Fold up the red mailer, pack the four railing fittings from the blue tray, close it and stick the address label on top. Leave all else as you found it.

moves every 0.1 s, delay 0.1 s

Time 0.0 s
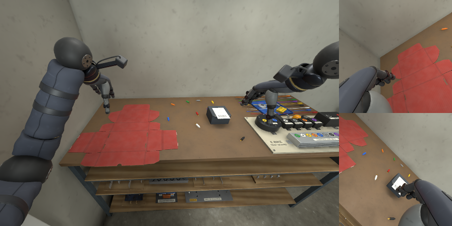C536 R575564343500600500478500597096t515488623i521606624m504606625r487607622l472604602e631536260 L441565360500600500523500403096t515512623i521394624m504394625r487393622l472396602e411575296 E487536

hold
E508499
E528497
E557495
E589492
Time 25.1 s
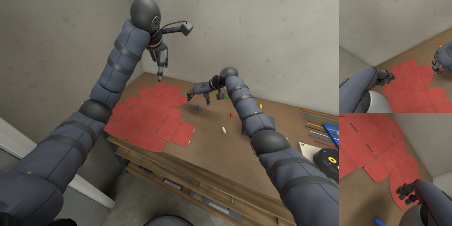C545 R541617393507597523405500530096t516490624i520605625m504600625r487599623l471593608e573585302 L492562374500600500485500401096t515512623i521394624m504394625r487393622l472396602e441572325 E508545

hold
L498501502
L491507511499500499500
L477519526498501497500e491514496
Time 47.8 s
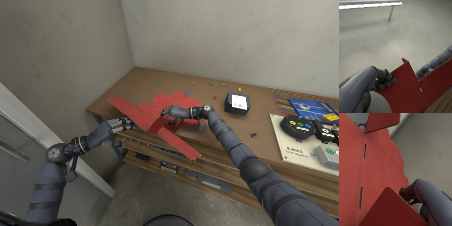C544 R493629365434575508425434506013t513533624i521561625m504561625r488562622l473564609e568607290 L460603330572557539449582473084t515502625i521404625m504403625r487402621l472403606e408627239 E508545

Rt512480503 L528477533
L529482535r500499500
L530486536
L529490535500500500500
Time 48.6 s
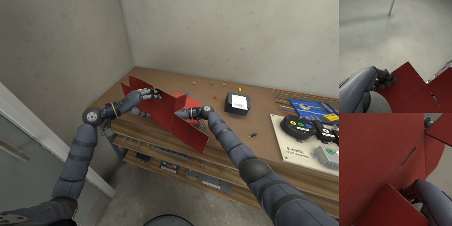C544 R493631365434575507425434507007t521538623i520559624m504561625r488562622l473564609e568607289 L483592357570560538447580472084t515502625i521404625m504404625r488404621l472403606e414625273 E508545

Ri501500500 L514518517497499504500
Rt497497501 L510523513497500504500
L506524508497500504500
L504522504r500501500
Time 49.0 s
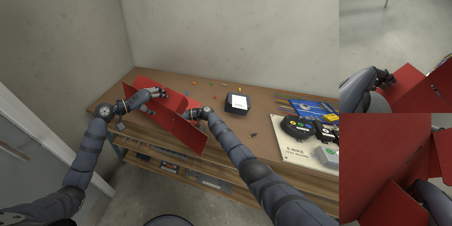C544 R493631365434575507425434508001t517542621i520557624m504559624r488562622l473564609e568607289 L488598363567564537443577470085t515502625i521404625m504401624r488402622l472403606e417624276 E508545

L502520502m500503501
L499517498500501500500m500504501r500501499
Rt499495502i501502501 L496513494501501497500
Rm500501501 L495509493501500496500i500503501m500506501
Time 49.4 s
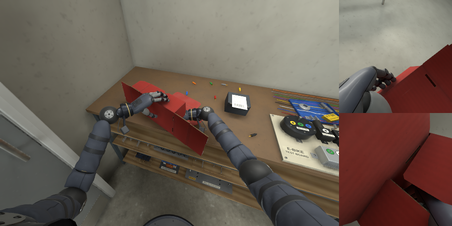C544 R493632365434575507425434507001t517542621i520557624m504559624r488562622l473564609e568607289 L489604363568564537444577470087t515502625i521401625m504400625r488402622l472403606e418626273 E508545

Rt499495502i500502501 Li501504501r500502500
Rt499494502 Li501505501m500507501
Lm501507501r500501500
Rt499493503i500502501 Li500505501
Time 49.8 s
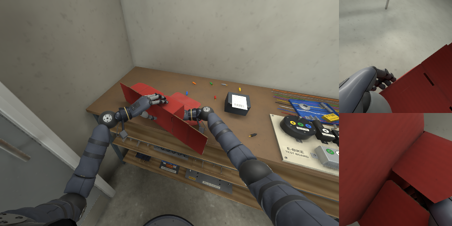C544 R493632364434575507425434507002t516542621i521558625m504560625r488562622l473564609e568607289 L488605362570561538447579471086t515502625i521402625m504402626r488404621l472403606e418627271 E508545

R497503498t499492503 L498505499m501507500
R495503496i500503501m500501500 L497505497i500505501
R494503494 L496505495
R493504494 L495505495m500507500
R493504495t500492502 L496505496i501506501r500499500
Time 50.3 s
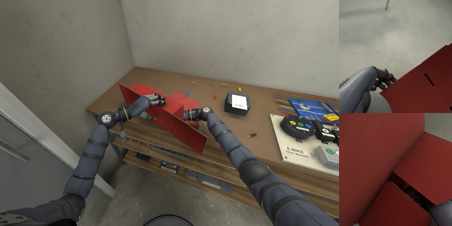C544 R492631363435575507425434507003t515541622i520557625m504561625r488562622l473564609e568608288 L487604361570561538447580471085t515502625i521402625m504403625r488404621l472403606e417627270 E508545

R495504496 Lm500507500
hold
hold
R505492504
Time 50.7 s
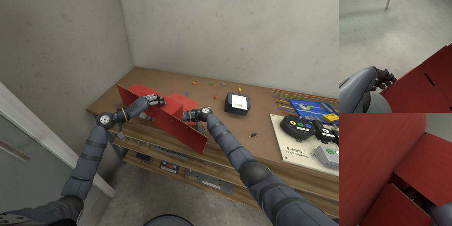C544 R491631362434575507425434507003t515541622i520557625m504561625r488562622l473564609e568609288 L486604360570561538447580471084t515502625i521403625m504403625r488403621l472403606e417627269 E508545

R514481510 Li500506501m501507501
R528476518
R538479521499500500500t500498501
R538482519497502501500 Lm500508500
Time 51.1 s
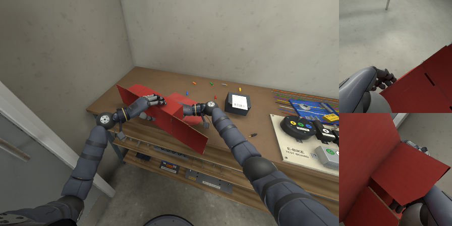C544 R502623369435575506425434507012t515533624i520561626m504561625r488562622l473564609e572603292 L486604360570561538447580471084t515502625i521403625m504403625r488403621l472403606e417627269 E508545

R531486512494503502500
R522491504489505504500
R514494498485506505500
R511495494484507505500
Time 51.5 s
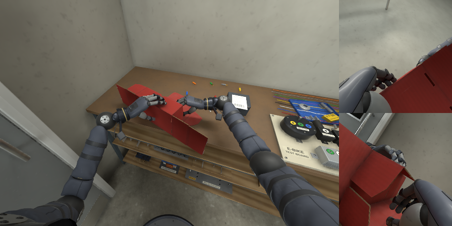C544 R512618371431572500430433522013t515533625i520561626m504561625r488562622l473564609e576601292 L486604360570561538447580471084t515502625i521403625m504403625r488403621l472403606e417627269 E508545

R511495494484508505500 Li499506501
R511496494484507506500
R511496494484507506500
R511495494484507506500 Li500506501
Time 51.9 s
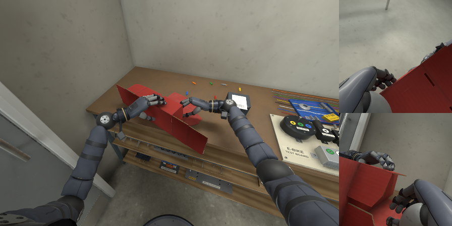C544 R517615367425565491439435546013t515533625i520561626m504561625r488562622l473564609e582605286 L486604360570561538447580471084t515502625i521403625m504404625r488403621l472403606e417627269 E508545

R511495494484507506500e515506487 Li500507501
R511496494484507506500
R510497494484507505500
R510495494484507505500
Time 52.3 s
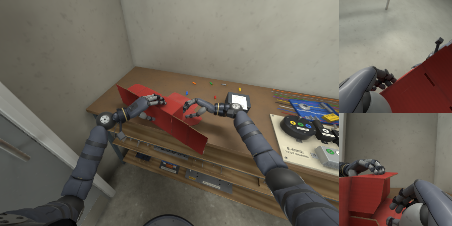C544 R521613364418555485450444566013t515533625i520561626m504561625r488562622l473564609e587608281 L486604360570561538447580471084t515502625i521404625m504404625r488403621l472403606e417627269 E508545

R511495494484507506500 Lm500507500
R511496494484507506500 L499507499
R511496494483507506500 L499508498
R511496494483507505500 L498509498
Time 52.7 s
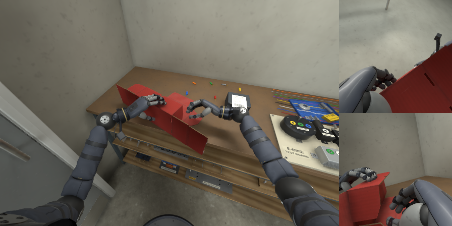C544 R526610361412544482463458583013t515533625i520561626m504561625r488562622l473564609e593610274 L486604360570560538447580471085t515502625i521403625m504403625r488403621l472403606e417627269 E508545

R511496493484507505500 L498509498i501507501
R510496493484508506500 L499510498i501508501m500509501
R510496494484508506500e518497485 L499510498
R511496494484507506500
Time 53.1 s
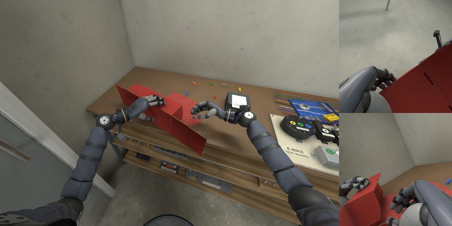C544 R530608358407532483476477594013t515533625i520561626m504561625r488562622l473564609e600609268 L486605360570560539447580472086t515502625i521401625m503401625r488402621l472403606e417627268 E508545

R512496493484507505500t500496500i501504500m500503500r500503500l500503500 Li500510502m501511501r500501501
R512497488486507504500t500488500i501512500m500512500r500510500l500511500 Li500511502m501512501
R513496482488506503500t500480500i500519500m500517500r500516500l499517501 Lm501512500r500502501
R517496469492506501500t500480500i500520500m500520500r500520500l500517500 Li501512502m501513500
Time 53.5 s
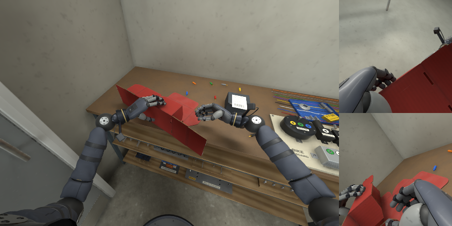C544 R535606353403523488486496599035t515522625i521572626m504572625r488572622l472575610e609607259 L485605360570560539447580472086t515502625i521401625m504401625r488402622l472403606e417627268 E508545

R520496458496506499500 Li501512502m501513500
R521497452498505498500 Li500513502m501513500
R520498450499505498500l500503500e531474447 L500510499m500514500r499502500
R514502450501505500500e523478444 Li500513501
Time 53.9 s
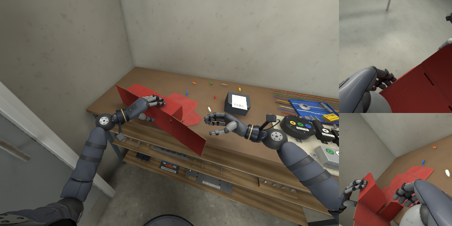C544 R544604333403525496496501600061t515509625i521585626m504585625r487585622l473586609e623599238 L485605360570560539448580472085t515502625i521402625m504402625r488403622l472403606e417628268 E508545

R508507450504505503500l500502500e510487443
R500512453506504506500 Lm501514500
R494516458508503509500 Li501513501r500501500
R487519466510502512500
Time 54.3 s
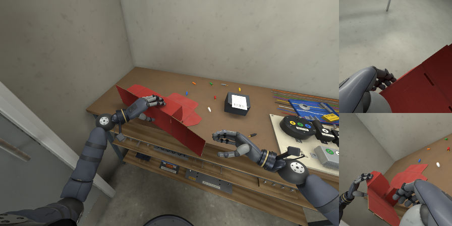C544 R544608313402517504503492600061t515508625i521585626m504585625r488586622l472588609e621600213 L485605360570559539448580472085t515502625i521403625m504403625r487404622l472403606e417628268 E508545

R481520473511501514500
R477520480511500514500 Li500513502
R477519488510500513500
R478516504508499511500 Lm501514501r501500500
